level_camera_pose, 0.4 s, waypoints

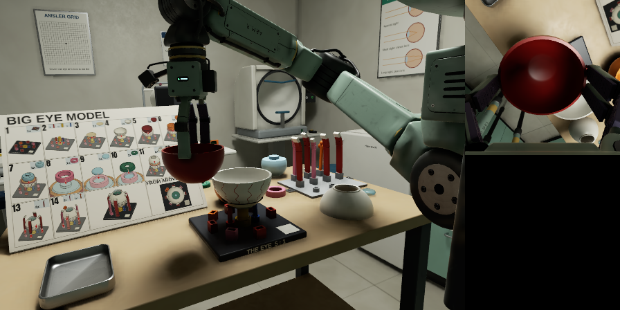R -76 89 515, -2 100 0, 8 0 100, 110. Base. Camera 282, -1 20 98, 100 4 0
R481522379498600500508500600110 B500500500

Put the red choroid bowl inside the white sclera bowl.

R492520387500600501509499600100
